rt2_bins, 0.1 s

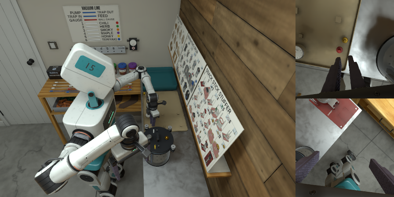R 359 -338 1295, 0 0 -100, -72 -70 0, 128. L 376 207 948, 0 0 -100, 52 -85 0, 18. Base. Camera 481 -702 1997, -11 75 -66, 99 15 -1

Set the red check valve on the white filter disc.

0 128 128 128 128 128 128 0 128 133 121 128 128 128 219 128 128 128
